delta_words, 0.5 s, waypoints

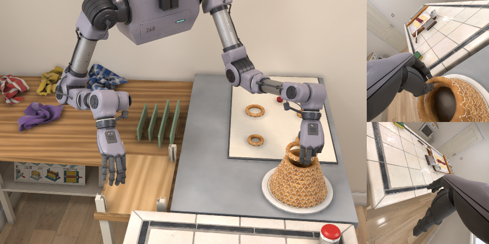R -255 1001 1121, -25 96 -16, 53 0 -85, 96, tips 15 -12 123, 26 105 124, 5 106 125, -16 106 122, -40 102 103. L 380 1056 1227, 1 100 5, 11 -5 99, 9, tips 15 -36 124, 22 -61 125, 5 -59 125, -12 -42 56, -28 -40 51. Base. Camera 1253, -2 59 81, 100 3 0

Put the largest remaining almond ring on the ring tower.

R left 2 away 1 tipaway 0t500500500i500500500m500500500r500500500 L left 2 down 1 away 1 tipaway 0 close 9t501491497i500504499m500504498r500500500l500500500 B505508500
